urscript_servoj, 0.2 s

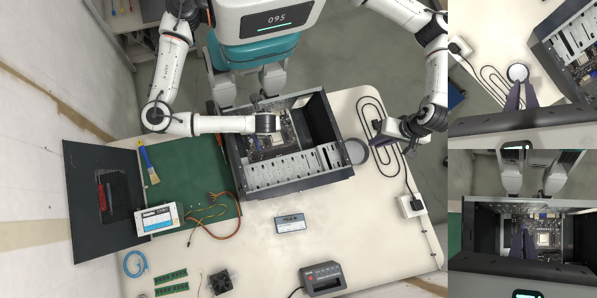R joints 77 31 -88 107 -86 90 -97, 338 -80 849, -27 6 -96, 12 99 3, 5. L joints 79 48 -73 85 -96 98 6, 519 299 919, -1 -3 -100, -48 -87 3, 13. Torso joints 345. Base. Camera 609 -259 1802, -22 5 -97, 24 97 -1
servoj([1.3377, 0.5358, -1.5295, 1.8747, -1.5022, 1.5632, -1.6877]) # right
rq_move(245) # right
servoj([1.3866, 0.8465, -1.2681, 1.4871, -1.6789, 1.7138, 0.1096]) # left
rq_move(229) # left
set_torso([0.345])
set_base([0.000, 0.000, 0.0000])

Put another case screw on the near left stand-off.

servoj([1.3359, 0.5048, -1.6001, 1.9358, -1.6146, 1.5733, -1.6729]) # right
rq_move(255) # right
servoj([1.3246, 0.8458, -1.3197, 1.4869, -1.7351, 1.6217, 0.0996]) # left
set_torso([0.347])
set_base([0.000, 0.000, 0.0001])
